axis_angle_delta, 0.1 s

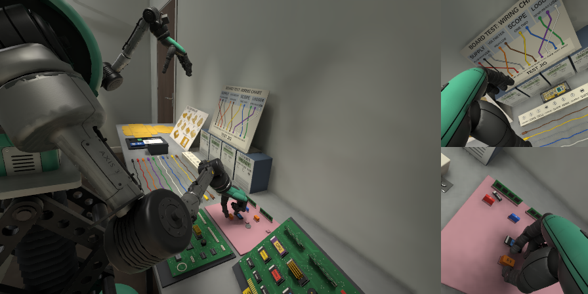R 496 -146 26, 0 -1 -100, 99 -13 0, 10, tips 14 29 124, 15 65 125, 6 43 74, -10 40 66, -21 39 60. L 450 264 498, 0 0 -100, -100 0 0, 96, tips 15 12 123, 21 -106 124, 4 -106 125, -13 -107 122, -28 -104 102. Base. Camera 79 -610 478, 56 77 -31, 82 -57 9

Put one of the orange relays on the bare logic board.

right position: 0.0 0.0 -0.6; rotation: -0.51 -0.86 0.06 0.1; gripper: 1.0; thumb: 0.0 0.0 0.0; index: -0.1 -0.1 0.0; middle: 0.0 0.0 0.0; ring: 0.0 0.0 0.0; little: 0.0 0.0 0.0
left position: 0.0 0.0 0.0
base: 0.0 0.0 0.0
